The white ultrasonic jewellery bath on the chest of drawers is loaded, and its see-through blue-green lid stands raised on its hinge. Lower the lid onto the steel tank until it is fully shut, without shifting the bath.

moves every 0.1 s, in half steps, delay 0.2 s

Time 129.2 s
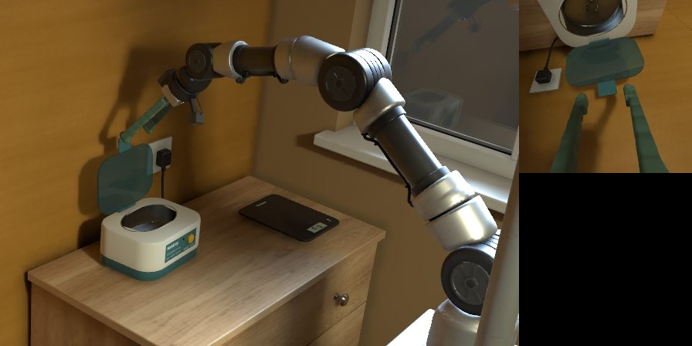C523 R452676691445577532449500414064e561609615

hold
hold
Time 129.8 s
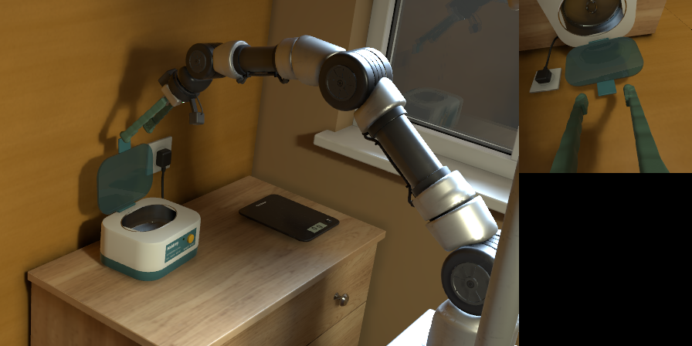C523 R452676690445577532449500414064e561609614

R502500498
R491508505
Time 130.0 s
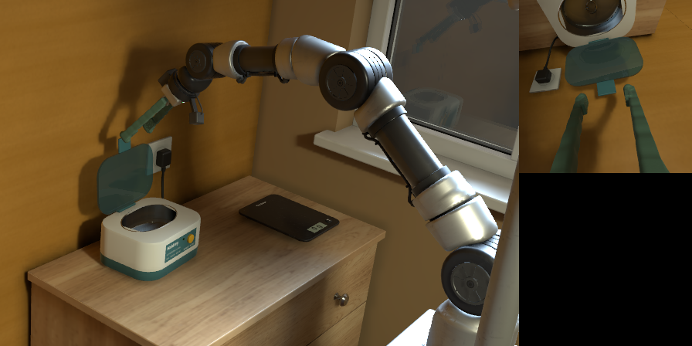C523 R452676690445577532449500414064e561608614

R478518509500500502495
R476524510
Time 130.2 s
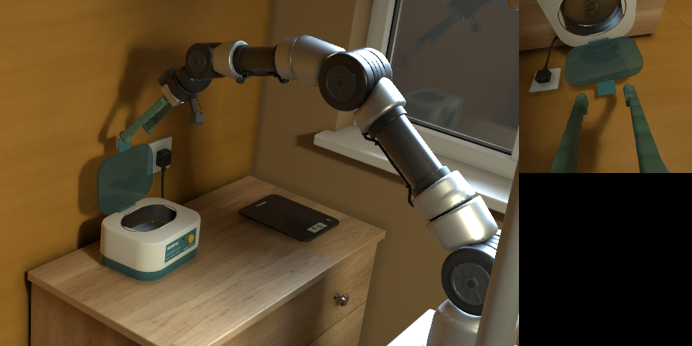C523 R451676691445577532449500414064e561609614

R483524507502500500491
R493514503
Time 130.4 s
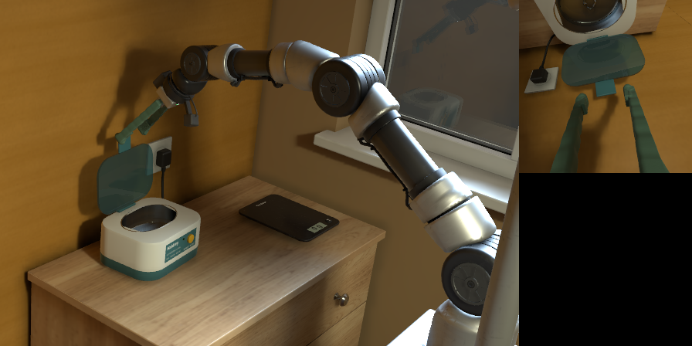C523 R448679692445577532449499414060e558612616

R498508500
hold
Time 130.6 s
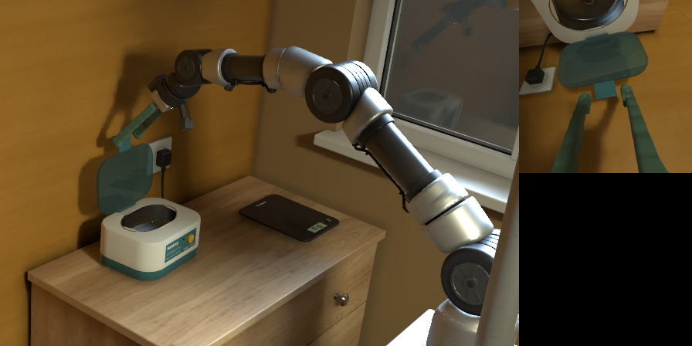C523 R446681693445577533449500414055e556616617

hold
R507498495500500502482
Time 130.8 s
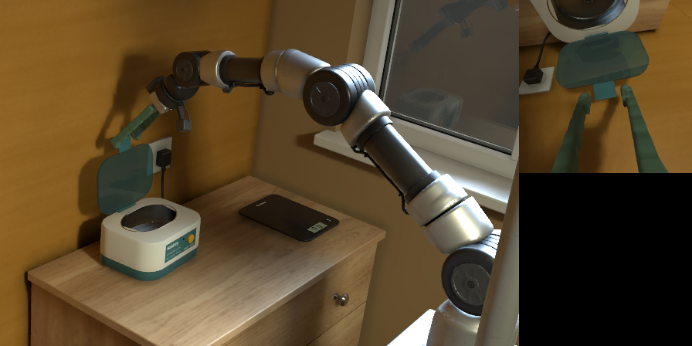C523 R445682694445577533449500414055e555617617

R507498495
hold
